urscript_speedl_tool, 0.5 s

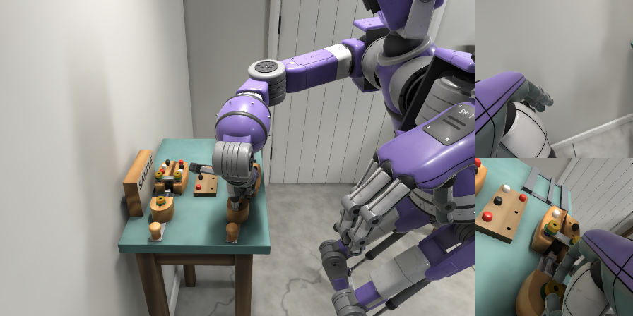R 5 525 641, 0 100 0, 26 0 97, 6, tips 18 32 106, 19 60 108, 7 44 63, -10 43 56. L 172 242 265, 1 100 0, 99 -1 17, 96, tips 15 12 123, 21 -106 124, 4 -106 125, -13 -107 122. Base. Camera 573, 0 52 85, 100 0 0

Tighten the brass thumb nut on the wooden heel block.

speedl(in_tool([0.000, -0.003, 0.000, 0.00, 0.00, 2.04]), a=5) # right
rq_move(255) # right
set_thumb([0.000, 0.000, 0.000]) # right
set_index([0.000, 0.000, 0.000]) # right
set_middle([0.000, 0.000, 0.000]) # right
set_ring([0.000, 0.000, 0.000]) # right
speedl(in_tool([0.000, 0.000, 0.000, 0.00, 0.00, 0.00]), a=5) # left
rq_move(0) # left
set_thumb([0.000, 0.000, 0.000]) # left
set_index([0.000, 0.000, 0.000]) # left
set_middle([0.000, 0.000, 0.000]) # left
set_ring([0.000, 0.000, 0.000]) # left
set_base([0.000, 0.000, 0.000])
